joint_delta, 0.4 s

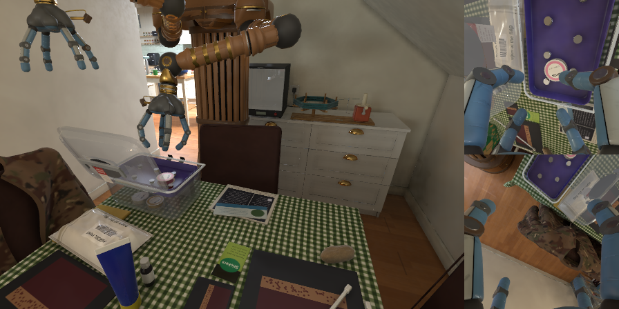R joints -41 102 82 86 83 99 145, 766 -241 522, 5 5 -100, 98 -20 4, 195, tips 0 -110 179, 109 0 179, 0 109 179, -109 0 179. L joints 36 89 -104 106 -115 70 -62, 738 99 256, 35 -3 -94, -71 -66 -25, 87, tips 0 53 178, 54 0 179, 0 -54 179, -54 0 178. Torso joints 418. Camera 1386 584 572, -86 -29 -42, -32 95 -1

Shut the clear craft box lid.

L499550551437582509416500t500500500i500500500m500500500r500500500
